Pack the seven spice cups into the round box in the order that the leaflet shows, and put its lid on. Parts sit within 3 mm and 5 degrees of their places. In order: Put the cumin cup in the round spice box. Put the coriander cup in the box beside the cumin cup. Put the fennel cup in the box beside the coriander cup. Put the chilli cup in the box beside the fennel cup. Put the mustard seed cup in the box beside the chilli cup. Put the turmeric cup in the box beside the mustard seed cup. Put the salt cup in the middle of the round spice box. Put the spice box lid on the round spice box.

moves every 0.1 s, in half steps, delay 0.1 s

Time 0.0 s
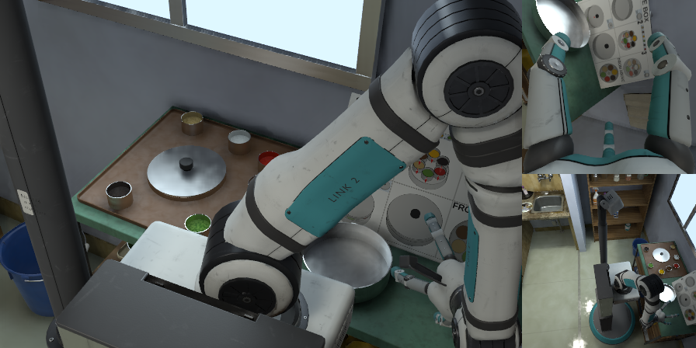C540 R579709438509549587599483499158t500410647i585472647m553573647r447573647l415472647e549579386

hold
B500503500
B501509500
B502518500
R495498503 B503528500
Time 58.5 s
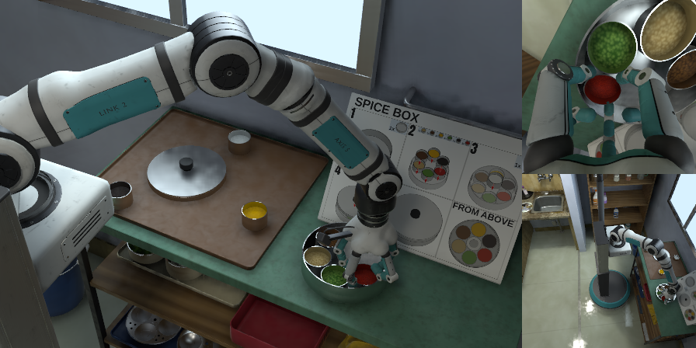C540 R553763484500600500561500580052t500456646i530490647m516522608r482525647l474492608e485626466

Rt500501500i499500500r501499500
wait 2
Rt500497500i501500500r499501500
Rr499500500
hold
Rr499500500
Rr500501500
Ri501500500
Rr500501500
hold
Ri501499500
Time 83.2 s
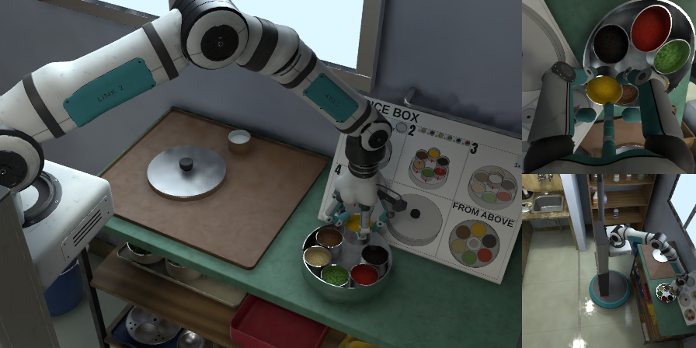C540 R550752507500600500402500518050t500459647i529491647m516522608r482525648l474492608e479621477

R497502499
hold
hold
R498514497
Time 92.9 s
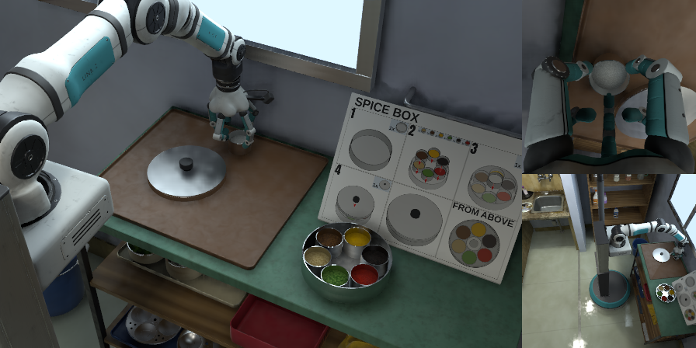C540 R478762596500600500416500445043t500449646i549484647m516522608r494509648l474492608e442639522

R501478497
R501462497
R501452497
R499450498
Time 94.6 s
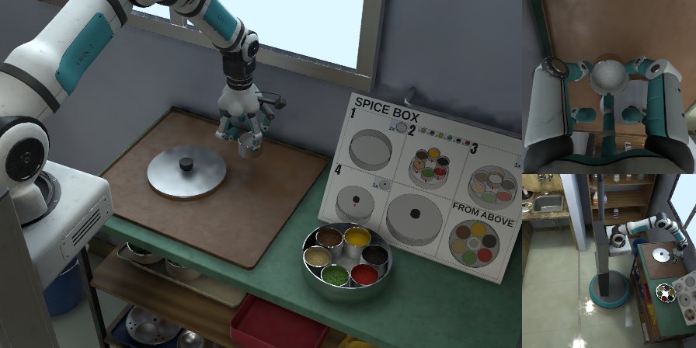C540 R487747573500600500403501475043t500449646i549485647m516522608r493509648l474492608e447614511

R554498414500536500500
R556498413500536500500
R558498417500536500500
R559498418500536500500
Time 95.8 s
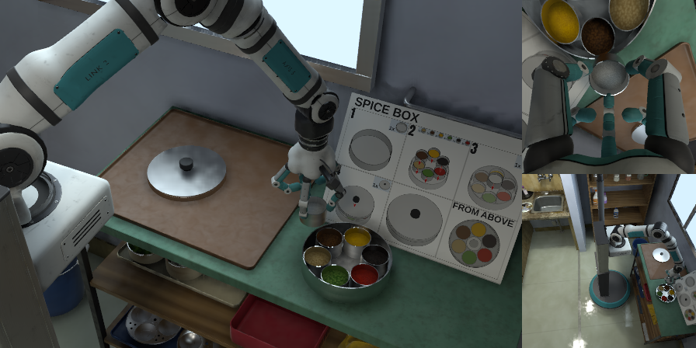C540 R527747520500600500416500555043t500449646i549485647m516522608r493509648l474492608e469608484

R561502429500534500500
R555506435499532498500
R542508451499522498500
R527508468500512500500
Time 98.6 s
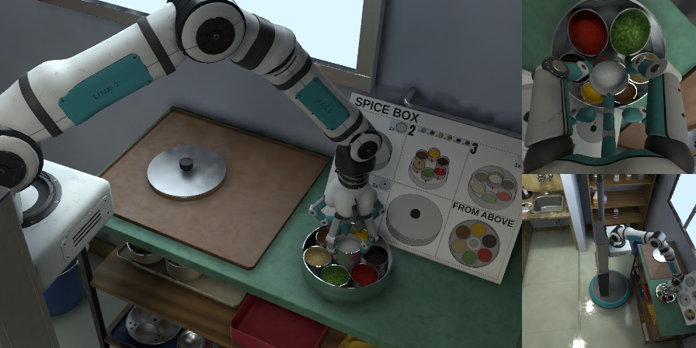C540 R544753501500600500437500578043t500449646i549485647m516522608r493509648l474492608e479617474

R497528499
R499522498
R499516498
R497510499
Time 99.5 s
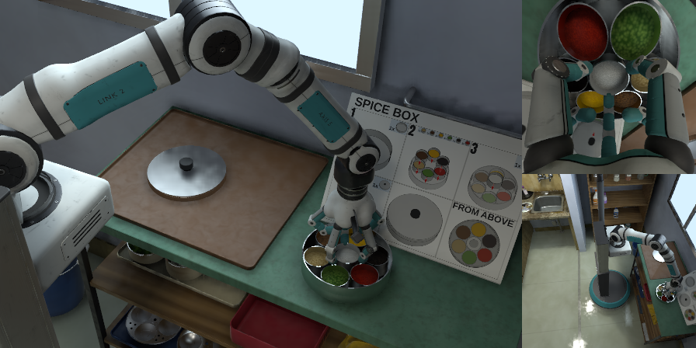C540 R544760501500600500437500578043t500449646i549485647m516522608r493509648l474492608e481622475

hold
Rt500499500i499501500r500501500
hold
hold
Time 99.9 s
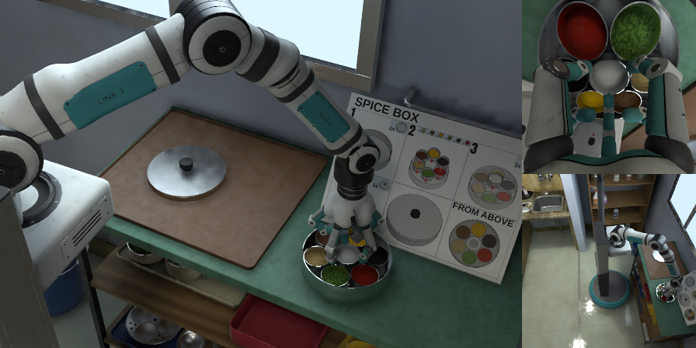C540 R544760501500600500437500578044t500447647i550484647m516522608r493509648l474492608e481622475

hold
Ri499500500
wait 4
R499486498
R499470498
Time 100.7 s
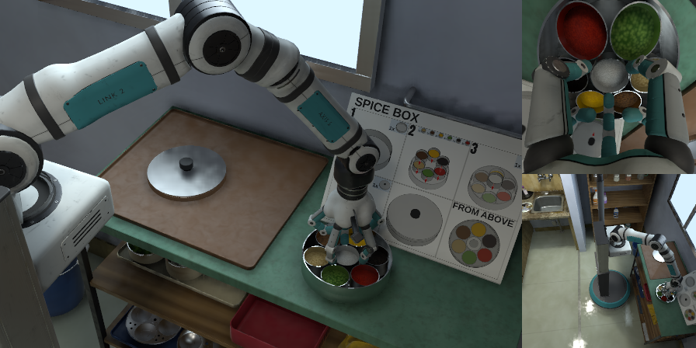C540 R544760501500600500437500578045t500447647i549485647m516522608r493509647l474492608e481622475

R497454499i501500500
R497448499i501499499
R497454499
R497468499
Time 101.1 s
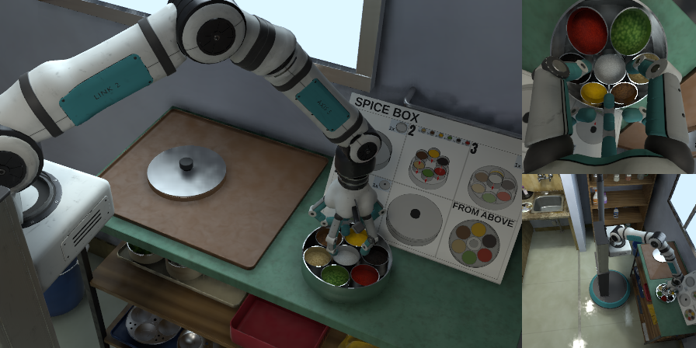C540 R544752501500600500437500578045t500447647i549485647m516522608r493509648l474492608e478616474

R499482498
hold
hold
hold
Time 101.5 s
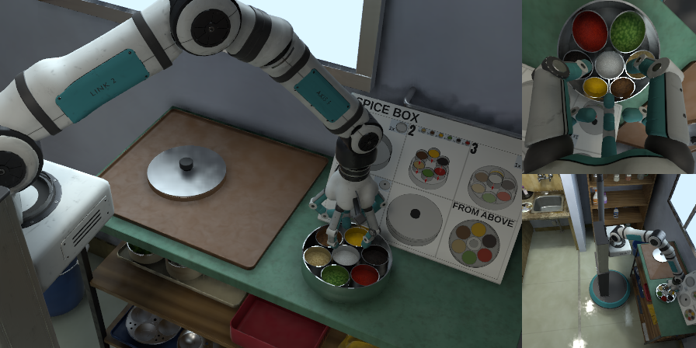C540 R544748501500600500437500578045t500447647i550484646m516522608r493509648l474492608e477613473

Ri501500500
Rt500494501i506498502m502503511r493509504l497499511
Rt500482503i517494503m512516531r478530508l481494531
Rt500470501i526491502m527537538r465548504l456486538
Rt500473499i528491498m533545526r465549498l447483526
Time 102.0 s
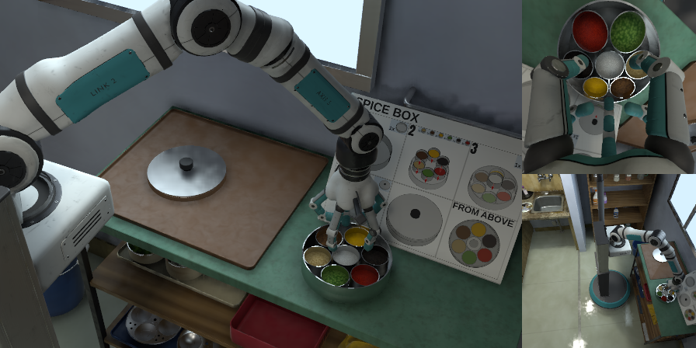C540 R544748501500600500437500578073t500435649i561480649m522530630r481526654l465489630e477613473

Rt500481497i520494497m524533509r472539491l461487509
Rt500490498m513519499l478493499
Rr492511495
Rt500498499
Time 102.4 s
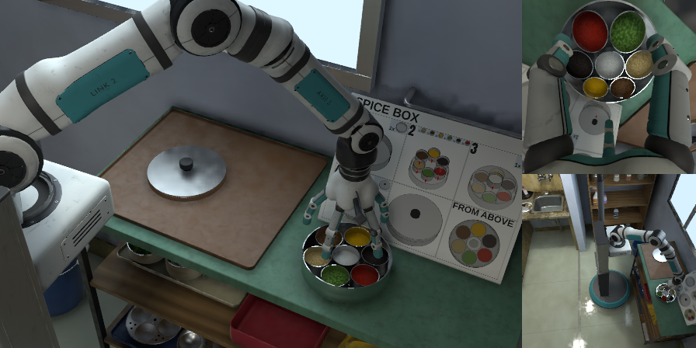C540 R544748501500600500437500578158t500410647i584473647m551571647r449570648l417473647e477613473

hold
R492496503t500503500i498500500m499498500r501499500l502501500
R477496515t500507500i495501500m497495500r503495500l506502500
R458498530t500509500i492502500m495493500r505493500l509503500
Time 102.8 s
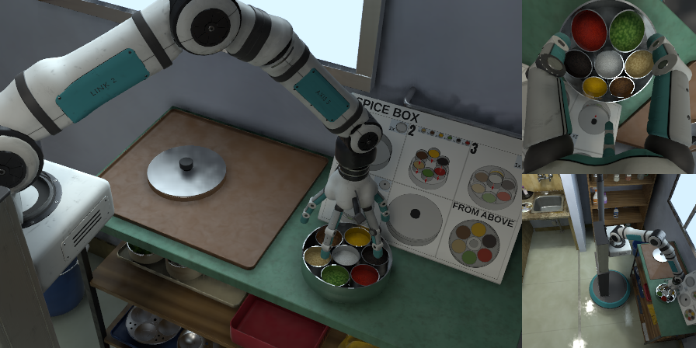C540 R543748501500600500437500578158t500411647i584473647m552572647r448572647l416473647e477613473

R437498546t500510500i491503500m494492500r506492500l510503500
R420498557t500509500i490503500m494492500r506492500l510503500
R412498562t500507500i490503500m494491500r506491500l510503500
R410498564t500505500i490503500m494492500r506492500l510503500
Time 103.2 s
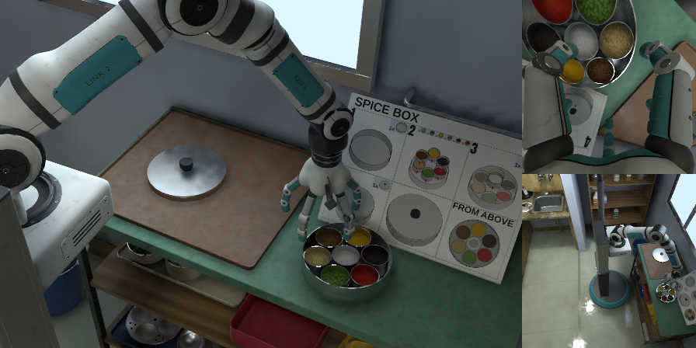C540 R529748512500600500437500578136t500424647i572476647m545562647r455562647l428477647e472608479

R410498566t500505500i490504500m494492500r506492500l511503500
R410498566t500506500i490504500m494491500r506492500l511503500
R410498564t500507500i490504500m494491500r506491500l511503500
R410498564t500508500i490503500m494491500r506491500l511504500
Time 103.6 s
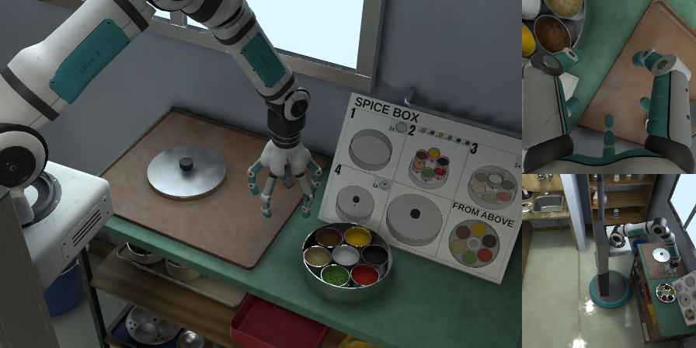C540 R509748527500600500437500578115t500431647i560481647m538552647r462552647l441481647e463604488

R410498564t500509500i489503500m494491500r506491500l511504500
R411498565t500509500i489503500m493491500r507491500l511504500
R411498565t500509500i489504500m493491500r507491500l511504500
R411498565t500508500i489504500m493491500r507490500l511504500
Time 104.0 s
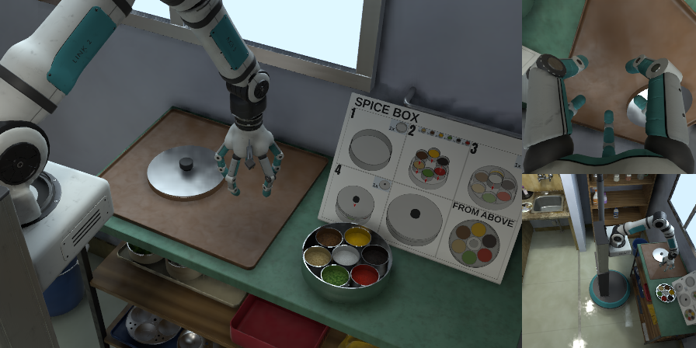C540 R490748541501600500437501578091t500441647i548484647m530541647r470541647l454485647e453601497

R413498564t500509500i489504500m493490500r507490500l511504500
R413498564t500510499i488504499m493490499r507490499l511503499
R412502562t500511499i494502499m496495499r504495499l506502499
R412506562t500511500i494502500m496495500r504495500l505501500
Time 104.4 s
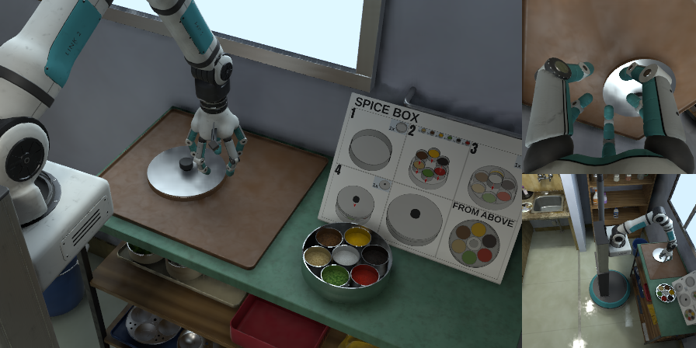C540 R470748556501600500437501578065t500453647i535489647m522530647r478530647l466489647e442601505

R420512560t500511500m497496500
R431518552t500503500i498500500m499499500r501499500l501500500
R454524532t500506498i489503496m493491496r507491496l510503496
R477526515t500501500i499500500m499499500r501499500l501500500
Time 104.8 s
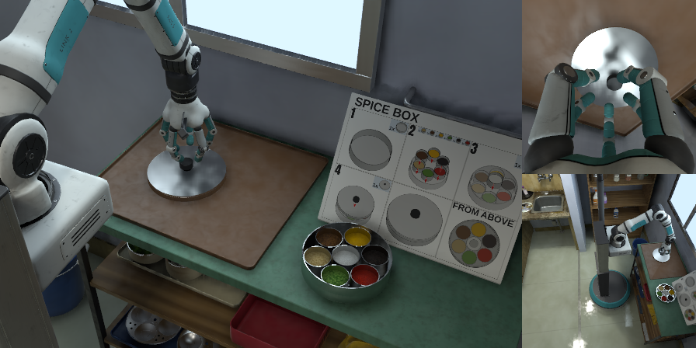C540 R454752568501600500437501578053t500463646i531490647m519527647r480527647l469490647e432605513

R492514505t500504501l499500501
hold
Rt500504499i495502498m497496498r503496498l504502498
Rt500501500i501500500m501501500r499501500l499500500
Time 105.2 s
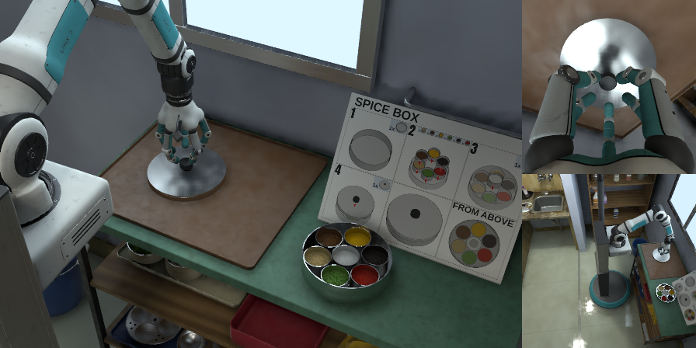C540 R452755570500600500437500578047t500467647i530490647m518525647r482525647l470490647e431608515

Rr499501500
hold
hold
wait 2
R502500496
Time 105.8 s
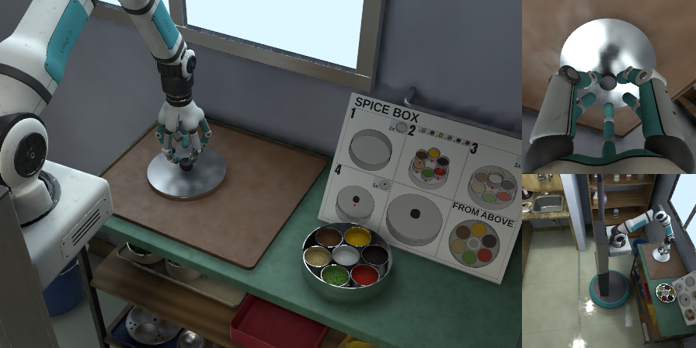C540 R452755570500600500437500578048t500467647i530490647m519526646r481526646l470490646e431608515

R504500495
hold
hold
hold
R501510497
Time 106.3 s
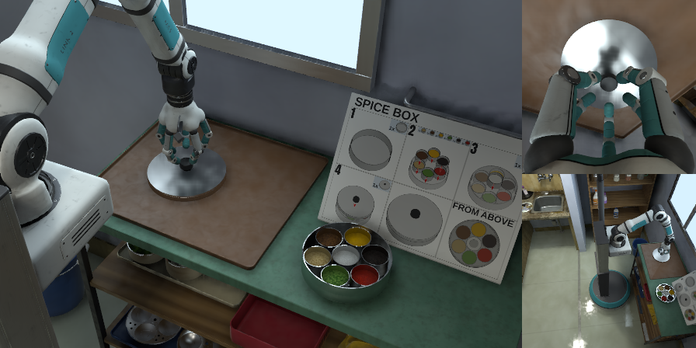C540 R452755569500600500437500578048t500467647i530490647m519526646r481526646l470490646e431608515

R502522496
R503528498
R502526499
R501518497
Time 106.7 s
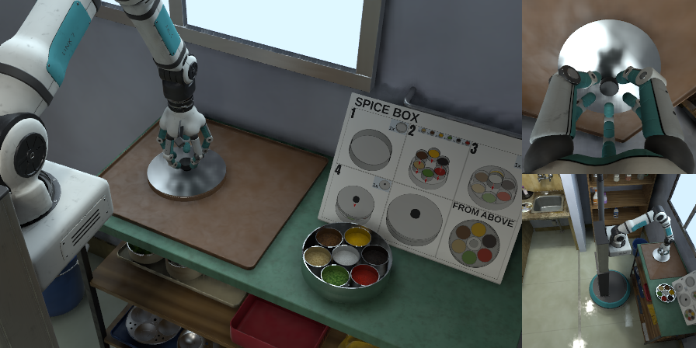C540 R452759569500600500437500578048t500467647i530490647m519526646r481526646l470490646e432611517

R499512496
R501504497
hold
hold
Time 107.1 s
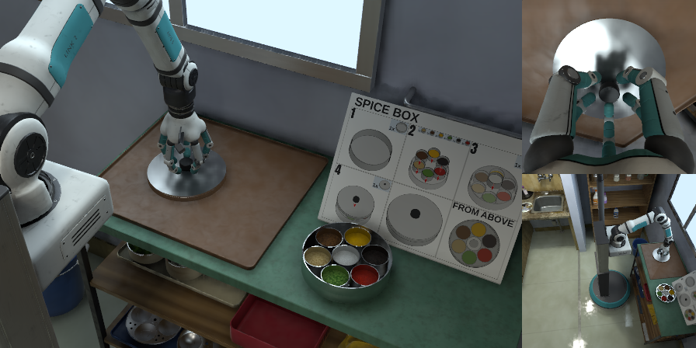C540 R452762569500600500437500578048t500467647i530490647m519526646r481526646l470490646e432613518

Rt500502500i499501500m499499500r501499500l501500500
Rt500506500i495502500m497496500r503496500l505501500
Rt500509500i492503500m495493500r505494500l508502500
Rt500511500i490503500m494491500r506492500l510503500
Rt500502500i497501500m498497500r502497500l503501500
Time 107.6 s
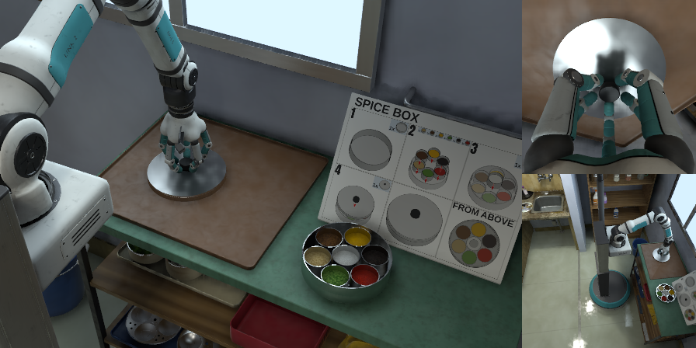C540 R452762569500600500437500578036t500474647i525492647m516522647r484522647l475492647e432613518

Rt500507497i491503496m495492496r505492496l509503496
Rt500513492i481506489m489484489r511484489l518506489
Rt500521488i472509482m483477482r517477482l527509482
hold
R501488497
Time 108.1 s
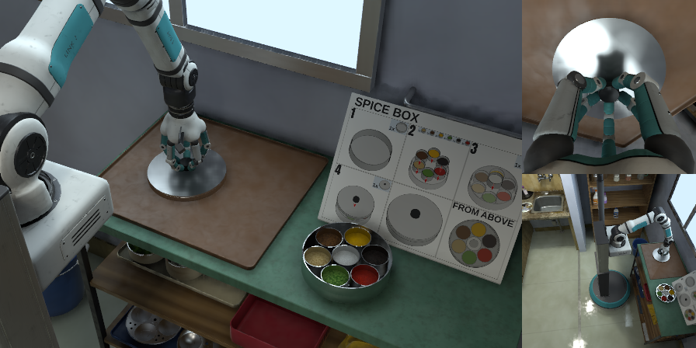C540 R452762569500600500437500578027t500479645i520494646m513518645r487518645l480493645e432613518

R501478497l525508484
R501462497
R501450497
R502448499
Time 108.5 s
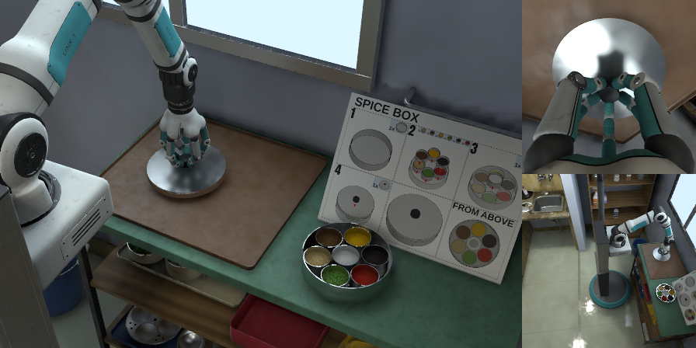C540 R452758569500600500437500578027t500479645i520494645m513518645r487518645l480494645e432610516

R501458497
R501476497
R502490499
hold
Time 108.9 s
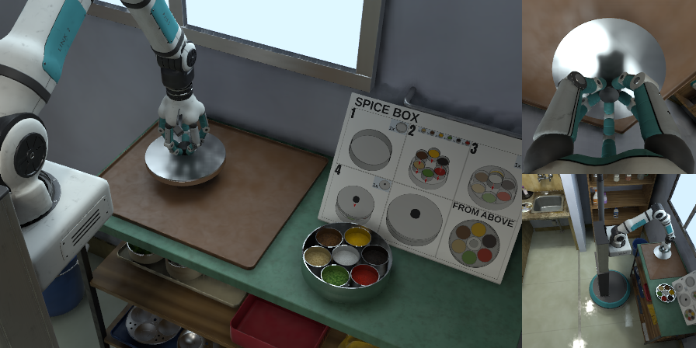C540 R452750569500600500437500578027t500479645i520494645m513518645r487518645l480494645e430604513

hold
R511486483
R523478466
R542478447
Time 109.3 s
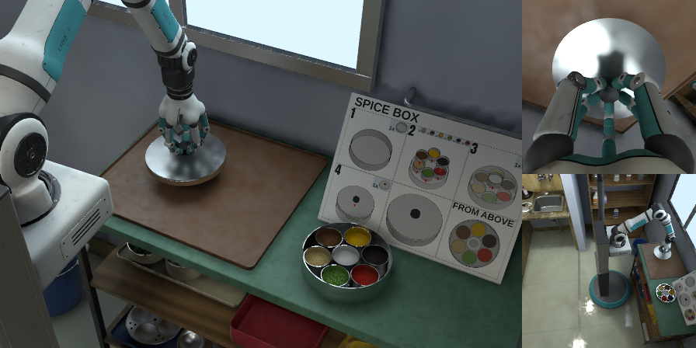C540 R453749568500600500437500578027t500479645i520494645m513518645r487518645l480494645e431603512

R557486434
R570490428
R573494426
R576496426
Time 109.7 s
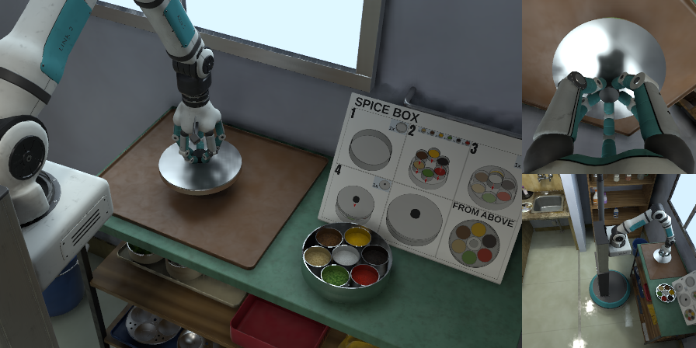C540 R465746555500600500437500578027t500479645i520494645m513518645r487518645l480494645e437598505

R577498428
R579498431
R580498433
R580498433
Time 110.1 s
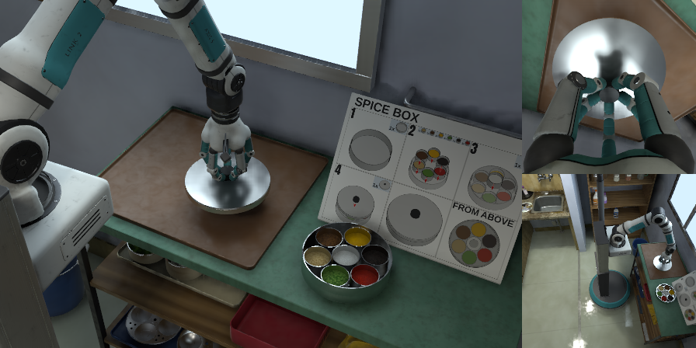C540 R482746540500600500437499578027t500479645i520494645m513518645r487518645l480494645e447597497

R582496435
R582496435i475509483m483479484r516478484
R582498435
R583498436
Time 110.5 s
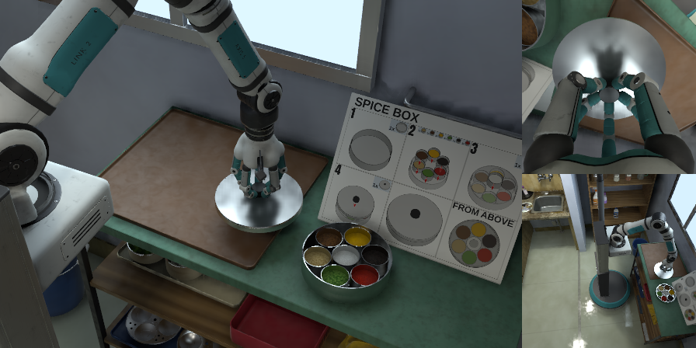C540 R500746526500600500437499578027t500479645i520494645m513518645r487518645l480494645e457598489

R584498438
R584498438499502498500
R583498436
R584496438
